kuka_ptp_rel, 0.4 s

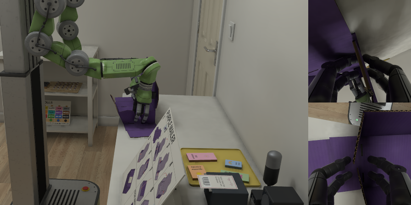R joints -8 -19 67 46 52 -128 -47, 440 -117 39, -15 9 -98, -19 97 12, 33, tips 19 -25 146, 18 24 147, -18 25 146, -18 -24 146. L joints 21 -10 14 85 90 -109 -171, 454 121 26, 29 -76 -58, 93 9 34, 0, tips 19 12 143, 18 -3 140, -18 -7 141, -18 25 145. Torso joints 737. Base. Camera 473 -1681 689, 2 94 -34, 100 0 5

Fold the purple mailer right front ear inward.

R: PTP_REL {A1 0.05, A2 -0.23, A3 0.20, A4 0.13, A5 0.08, A6 -0.13, A7 0.04}
R: GRIP(33.8)
L: PTP_REL {A1 0.01, A2 -0.13, A3 0.01, A4 0.12, A5 -0.01, A6 0.01, A7 -0.03}
L: GRIP(36.0)
L: SET_thumb({thumb_x -1.0, thumb_y 26.8, thumb_z 11.8})
L: SET_index({index_x 0.0, index_y -41.6, index_z 17.2})
L: SET_middle({middle_x 0.0, middle_y -34.2, middle_z 16.5})
L: SET_ring({ring_x 0.0, ring_y 22.3, ring_z 14.2})
